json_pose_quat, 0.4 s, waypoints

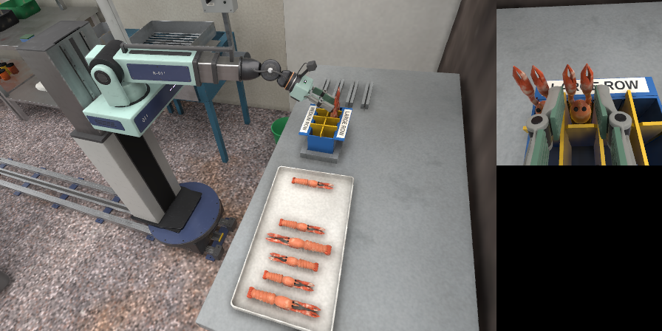R 785 140 154, 88 0 -47, 0 -100 0, 30. Base. Camera 929 -712 799, -35 59 -73, 92 37 -15
{"arm": {"position": [0.785, 0.140, 0.154], "rotation": [0.000, 0.858, 0.000, 0.513], "gripper": 0.030}, "base": [0.000, 0.000, 0.000]}

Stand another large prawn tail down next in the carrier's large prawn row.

{"arm": {"position": [0.747, 0.075, 0.158], "rotation": [0.001, 0.870, 0.000, 0.493], "gripper": 0.033}}
